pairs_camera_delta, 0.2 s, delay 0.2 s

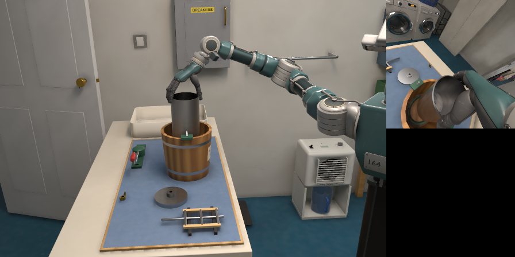R -28 -114 1377, 2 94 35, -95 13 -27, 96, tips 14 -11 123, 21 110 121, 4 109 125, -13 104 122, -28 102 103. Base. Camera 729, -3 -93 -37

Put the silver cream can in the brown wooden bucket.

position x=+3 y=+87 z=+35 rotation rx=-0.7 ry=+0.0 rz=+0.0 grip=-5 thumb thumb_x=-1 thumb_y=+21 thumb_z=+3 index index_x=-1 index_y=-15 index_z=+5 middle middle_x=+2 middle_y=-16 middle_z=+2 ring ring_x=+0 ring_y=-7 ring_z=+2 little little_x=+0 little_y=+1 little_z=+0 | base forward=+0 left=+0 turn_left=+0.0
